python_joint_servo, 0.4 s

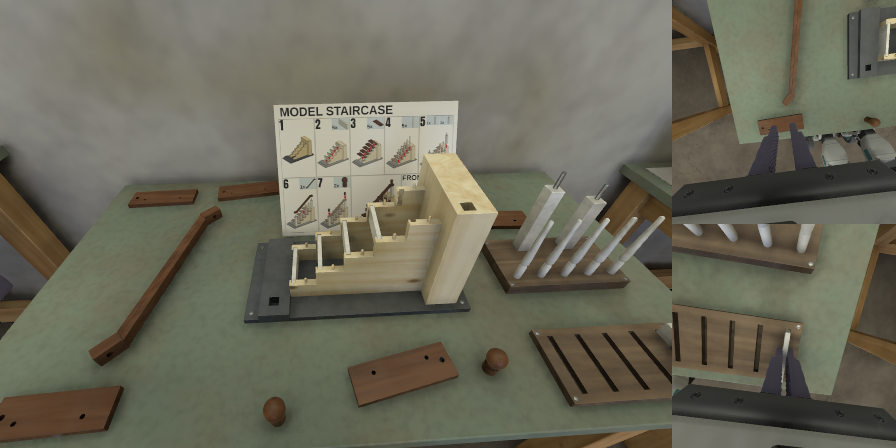R joints 111 95 -122 88 -91 79 -5, 332 -602 752, -1 0 -100, -2 -100 0, 7. L joints 101 74 -79 109 -79 109 37, 389 379 953, 0 0 -100, 0 -100 0, 22. Torso joints 260. Base. Head -5 42. Camera 153 -7 1235, 74 -6 -67, -8 -100 0
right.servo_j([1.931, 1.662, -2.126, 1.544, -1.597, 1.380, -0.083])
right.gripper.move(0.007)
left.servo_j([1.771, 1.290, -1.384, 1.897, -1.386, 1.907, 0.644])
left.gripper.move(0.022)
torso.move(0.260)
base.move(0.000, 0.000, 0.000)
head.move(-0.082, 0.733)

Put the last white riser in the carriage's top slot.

right.servo_j([1.967, 1.626, -2.005, 1.660, -1.593, 1.539, 0.062])
right.gripper.move(0.000)
